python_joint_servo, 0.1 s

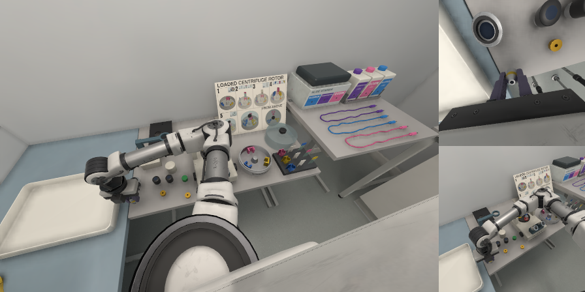R joints 25 81 -98 122 -102 87 107, 565 243 837, 0 1 -100, -17 -99 -1, 22. Torso joints 663. Base. Head -17 50. Camera 243 -22 1450, 61 -19 -77, -30 -95 0
arm.servo_j([0.440, 1.418, -1.718, 2.123, -1.780, 1.521, 1.872])
arm.gripper.move(0.022)
torso.move(0.663)
base.move(0.000, 0.000, 0.000)
head.move(-0.302, 0.880)

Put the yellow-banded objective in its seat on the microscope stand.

arm.servo_j([0.535, 1.488, -1.647, 2.163, -1.682, 1.547, 1.653])
arm.gripper.move(0.000)
head.move(-0.300, 0.880)
